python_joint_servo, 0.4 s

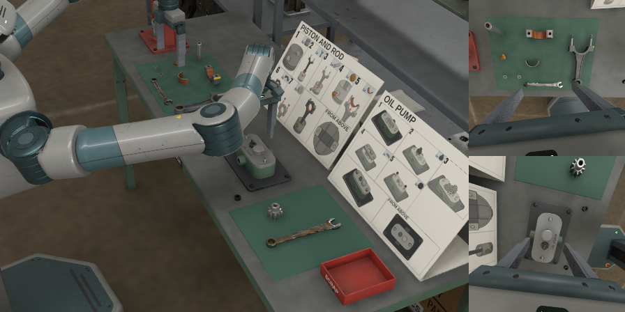R joints 108 39 -103 86 -76 89 -40, 673 -272 900, 0 0 -100, -100 10 0, 88. L joints 104 33 -88 86 101 -100 54, 660 196 954, 0 0 -100, 0 -100 0, 128. Torso joints 543. Base. Camera -193 -1442 1958, 45 65 -61, 84 -55 2
right.servo_j([1.881, 0.688, -1.801, 1.499, -1.333, 1.557, -0.693])
right.gripper.move(0.088)
left.servo_j([1.816, 0.577, -1.542, 1.504, 1.764, -1.745, 0.948])
left.gripper.move(0.128)
torso.move(0.543)
base.move(0.000, 0.000, 0.000)

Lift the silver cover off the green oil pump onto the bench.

right.servo_j([1.882, 0.691, -1.805, 1.495, -1.338, 1.551, -0.637])
